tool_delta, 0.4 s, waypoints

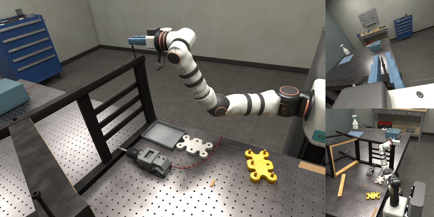R -134 233 796, -88 6 48, 48 3 88, 16. Camera 627, -5 56 82, 100 10 0

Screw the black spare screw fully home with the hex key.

R499502501500499500484
